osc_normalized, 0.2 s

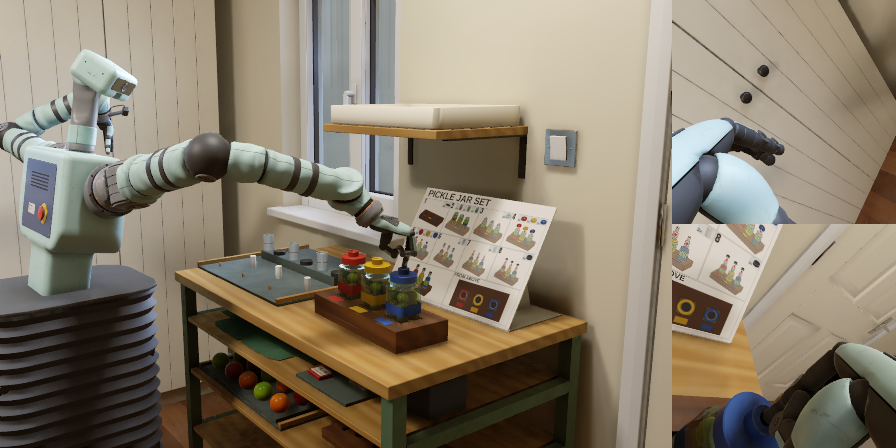R 477 -688 169, 12 -9 -99, 65 -75 15, 0, tips 18 37 68, 15 41 105, 5 37 62. L 304 469 346, 0 -1 -100, -41 -91 1, 81, tips 13 10 103, 18 -89 104, 3 -90 105. Base. Camera -505 -1668 525, 62 76 -19, 77 -63 -1

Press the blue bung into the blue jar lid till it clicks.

[0.001, 0.007, -0.024, 0.000, 0.000, 0.000, 1.00, 0.000, 0.000, 0.000, -0.007, 0.007, -0.002, 0.000, 0.000, 0.000, -0.002, 0.005, -0.002, 0.000, 0.000, 0.000, -1.00, 0.000, 0.000, 0.000, 0.000, 0.000, 0.000, 0.000, 0.000, 0.000, 0.000, 0.000, 0.000]
